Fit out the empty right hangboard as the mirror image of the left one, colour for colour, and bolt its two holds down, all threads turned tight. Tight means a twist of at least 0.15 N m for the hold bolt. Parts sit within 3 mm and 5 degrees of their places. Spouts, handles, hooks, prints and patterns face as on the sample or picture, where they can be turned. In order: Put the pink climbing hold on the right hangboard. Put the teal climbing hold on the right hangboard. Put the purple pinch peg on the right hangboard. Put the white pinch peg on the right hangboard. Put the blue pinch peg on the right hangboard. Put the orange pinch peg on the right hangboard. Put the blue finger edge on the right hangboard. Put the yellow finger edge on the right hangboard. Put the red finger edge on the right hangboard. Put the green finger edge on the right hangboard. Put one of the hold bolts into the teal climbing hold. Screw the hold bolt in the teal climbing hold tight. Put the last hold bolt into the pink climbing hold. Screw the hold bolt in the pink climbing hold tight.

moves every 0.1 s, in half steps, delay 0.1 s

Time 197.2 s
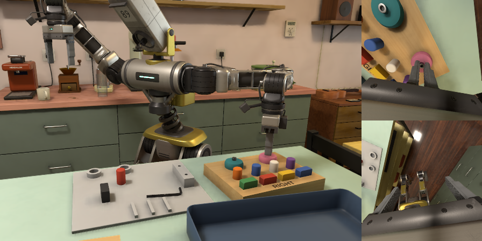C516 R395524517500600500418500557110e380484586 L569587466500600500537500593012e596537533

L500502500500512500500
L500504500500524500500
L500506500500530500500
L501508502502530499500
L501508502502530499500e501504502
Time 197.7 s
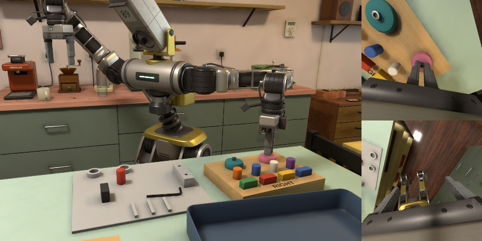C516 R395524518500600500418500557110e380484586 L569587466500600499552501586011e596537533

L501508502500528500500e499510498
L500504500500518500500e499506498
L501502502
hold
L501500502
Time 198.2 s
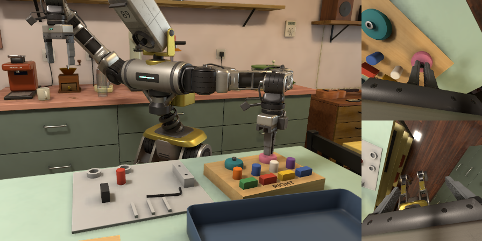C516 R395524517500600500418500557110e380484586 L569587465500600499564501577011e596538533

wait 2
L501502502502514499500
L501504502502528499500
L501506502502534499500
L501508502503532501500
L501504502501522502500
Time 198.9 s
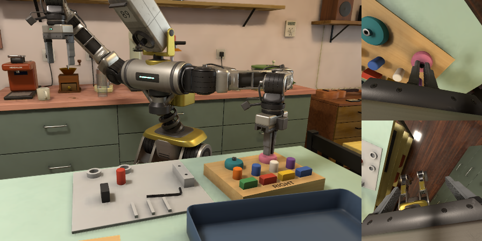C516 R395524518500600500418500557110e380484586 L569587465500600500576500564011e596537532

L501502502
hold
L501500502
L501500502502502499500
hold
L501500502502502499540
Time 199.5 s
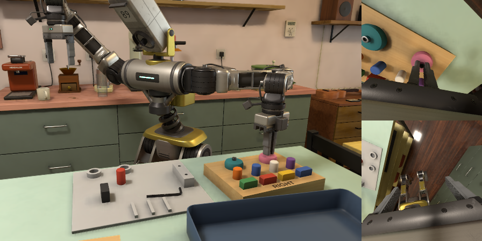C516 R395524517500600500418500557110e380484586 L569587465499600500580501560011e596537533

L501500502502502499540
L500500500500500500527
L500500500500500500500
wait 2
L500498500
L500486500
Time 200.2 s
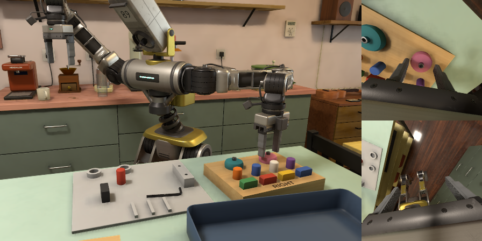C516 R395524517500600500418500557110e380484586 L569587466500600500581500559060e596537533

L499470498e501500497
L499456498500494500500e501502493
L500450500500488500500e500496491
L500452500500480500500e499478494
L500456500500472500500e498462501
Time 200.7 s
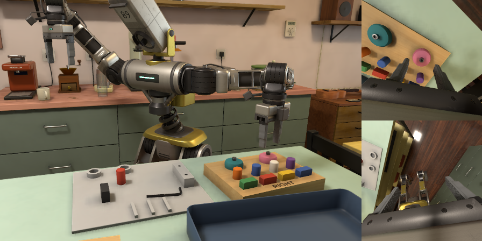C516 R395524517500600500418500557110e380484586 L569577466500600500577500564060e596535531

L500458500500468500500
L500460500500470500500
L500464500500476500500
L500470500500482500500
L500482500500490500500
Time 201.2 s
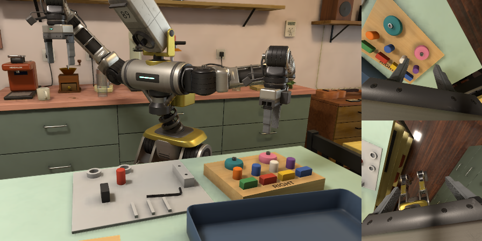C516 R395524517500600500418500557110e380485586 L569566466500600500558500582060e596529530

hold
L500500500
hold
hold
hold
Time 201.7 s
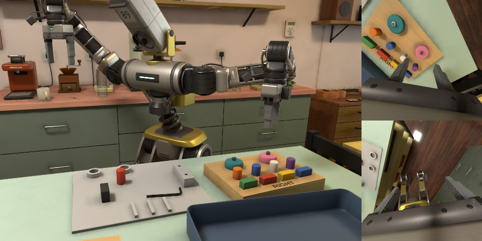C516 R395524517500600500418500557110e380485586 L569564466500600500555500583060e596529530

hold
hold
hold
hold
hold
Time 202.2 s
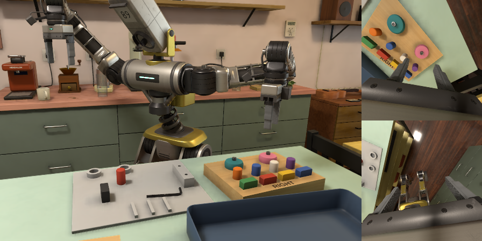C516 R395524517500600500418500557110e380485586 L569564466500600500556500583060e596529530

done
